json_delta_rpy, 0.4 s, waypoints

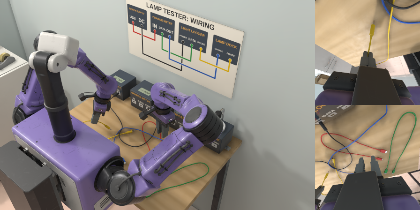R 434 -91 132, 0 0 -100, -20 -98 0, 21. L 337 226 83, -26 24 -93, -68 -73 0, 3. Base. Camera -326 -681 1104, 59 48 -65, 63 -78 0

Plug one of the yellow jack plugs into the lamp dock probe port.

{"right": {"position": {"x": 0.0, "y": 0.6, "z": -0.2}}, "left": {"position": {"x": 15.9, "y": 51.1, "z": -6.2}, "rotation": {"roll": -7.0, "pitch": -7.8, "yaw": 17.5}, "grip": 0.00}, "base": {"forward": 0.2, "left": 0.0, "turn_left": 0.0}}
